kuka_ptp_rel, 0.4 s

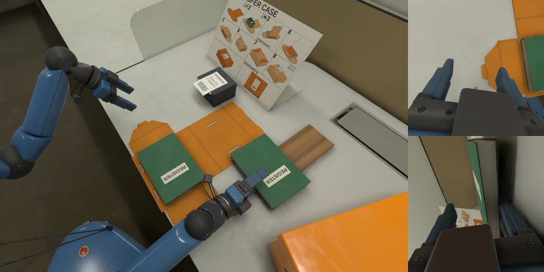R joints 21 -1 98 -4 -13 94, 608 -428 798, 92 -38 -12, -11 4 -99, 71. L joints -7 26 103 19 -100 -28, 628 76 864, 40 -37 -84, -68 -74 0, 73. Torso joints 527. Base. Camera 335 -422 1416, 44 30 -85, 51 -86 -3

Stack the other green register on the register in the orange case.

R: PTP_REL {A1 -0.13, A2 -0.02, A3 0.08, A4 -1.46, A5 -0.01, A6 1.28}
R: GRIP(31.0)
L: PTP_REL {A1 0.03, A2 -0.09, A3 0.25, A4 0.04, A5 -0.10, A6 0.02}
